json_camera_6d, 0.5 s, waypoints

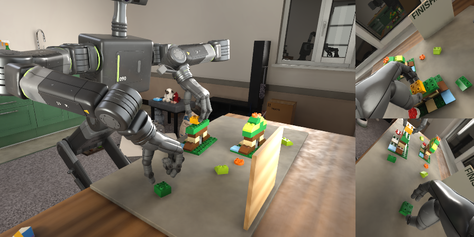R -40 140 577, -1 95 32, 79 -19 58, 41, tips 15 19 124, 23 75 126, 7 75 125, -10 40 66, -21 39 60. L 64 -4 827, -1 95 31, -85 -16 49, 26, tips 15 -27 124, 24 -67 125, 6 -67 125, -10 -42 56, -22 -42 51. Base. Camera 1117, 1 -95 -31
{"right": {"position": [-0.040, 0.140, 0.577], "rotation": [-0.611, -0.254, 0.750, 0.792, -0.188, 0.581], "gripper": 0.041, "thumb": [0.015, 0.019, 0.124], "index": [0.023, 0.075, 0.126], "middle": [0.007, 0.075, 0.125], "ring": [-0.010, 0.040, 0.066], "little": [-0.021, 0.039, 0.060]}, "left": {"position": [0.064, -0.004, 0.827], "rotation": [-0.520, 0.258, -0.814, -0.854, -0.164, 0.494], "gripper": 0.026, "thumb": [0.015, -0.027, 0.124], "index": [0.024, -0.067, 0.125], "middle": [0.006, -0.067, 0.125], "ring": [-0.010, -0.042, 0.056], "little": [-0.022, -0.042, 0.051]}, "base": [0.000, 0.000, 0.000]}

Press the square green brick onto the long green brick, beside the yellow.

{"right": {"position": [-0.039, 0.141, 0.578], "rotation": [-0.608, -0.252, 0.753, 0.794, -0.185, 0.579], "gripper": 0.042, "thumb": [0.015, 0.019, 0.124], "index": [0.023, 0.074, 0.126], "middle": [0.007, 0.075, 0.125], "ring": [-0.010, 0.040, 0.066], "little": [-0.021, 0.039, 0.059]}, "left": {"position": [0.065, -0.004, 0.829], "rotation": [-0.532, 0.258, -0.806, -0.847, -0.171, 0.504], "gripper": 0.011, "thumb": [0.018, -0.058, 0.112], "index": [0.021, -0.051, 0.120], "middle": [0.005, -0.052, 0.119], "ring": [-0.010, -0.042, 0.056], "little": [-0.022, -0.042, 0.051]}, "base": [0.000, 0.000, 0.000]}
